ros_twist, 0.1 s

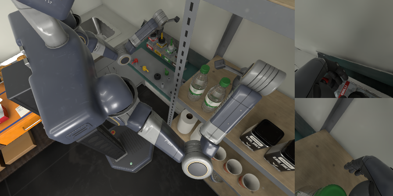R 492 -350 1232, 0 -1 -100, 94 34 -1, 96, tips 15 -12 123, 21 106 124, 4 106 125, -13 107 122, -28 104 102. L 595 273 1046, 0 1 -100, -47 -88 -1, 26, tips 4 -37 121, 24 -78 125, 6 -78 125, -10 -41 66, -21 -39 60. Base. Camera 58 -432 1744, 23 43 -87, 82 -57 -7

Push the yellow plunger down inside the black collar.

right_twist: {linear: {x: 0.001, y: -0.003, z: -0.001}, angular: {x: 0.00, y: 0.00, z: 0.00}}
right_gripper: {position: 0.096}
right_thumb: {thumb_x: 0.000, thumb_y: 0.000, thumb_z: 0.000}
right_index: {index_x: 0.000, index_y: 0.000, index_z: 0.000}
right_middle: {middle_x: 0.000, middle_y: 0.000, middle_z: 0.000}
right_ring: {ring_x: 0.000, ring_y: 0.000, ring_z: 0.000}
right_little: {little_x: 0.000, little_y: 0.000, little_z: 0.000}
left_twist: {linear: {x: 0.000, y: 0.000, z: 0.000}, angular: {x: 0.00, y: 0.00, z: 0.00}}
left_gripper: {position: 0.080}
left_thumb: {thumb_x: -0.012, thumb_y: -0.002, thumb_z: 0.004}
left_index: {index_x: 0.000, index_y: 0.000, index_z: 0.000}
left_middle: {middle_x: 0.000, middle_y: 0.000, middle_z: 0.000}
left_ring: {ring_x: 0.000, ring_y: 0.000, ring_z: 0.000}
left_little: {little_x: 0.000, little_y: 0.000, little_z: 0.000}
cmd_vel: {linear: {x: 0.000, y: 0.000}, angular: {z: 0.00}}
